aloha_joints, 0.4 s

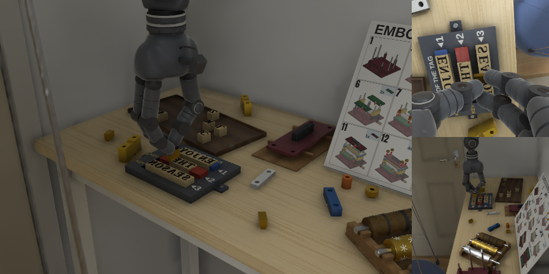R joints 74 31 -114 116 -66 -25 28, 512 -95 82, -2 1 -100, -82 57 2, 0, tips 0 -8 176, 15 14 179, -15 6 176. Torso joints 894. Base. Camera -155 -378 423, 86 28 -43, 31 -95 -2
[1.291, 0.534, -1.991, 2.026, -1.148, -0.445, 0.484, 0.00, 0.000, -0.008, 0.176, 0.015, 0.014, 0.179, -0.015, 0.006, 0.176, 0.894, 0.000, 0.000, 0.000]

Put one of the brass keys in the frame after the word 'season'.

[1.276, 0.427, -1.964, 1.952, -1.172, -0.433, 0.523, 0.00, 0.000, 0.001, 0.172, 0.015, 0.002, 0.174, -0.015, 0.003, 0.175, 0.894, 0.000, 0.000, 0.000]
